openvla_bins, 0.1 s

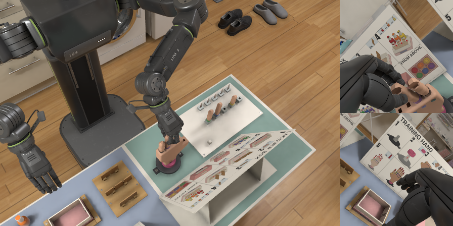R -343 170 865, -4 53 85, 62 68 -39, 81, tips 13 -10 103, 18 89 104, 3 90 105, -11 90 102, -24 88 86. L -6 80 969, -2 53 85, -65 -65 39, 12, tips 13 -27 104, 21 -51 105, 6 -52 106, -9 -36 47, -18 -35 43. Base. Camera 1880, 4 -53 -85

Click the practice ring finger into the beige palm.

128 128 128 128 128 128 255 128 128 128 128 128 128 128 128 128 128 128 128 128 128 128 128 128 128 128 128 128 1 128 128 128 128 128 128 128 128 128 128 128 128 128 128 128 128 128 128
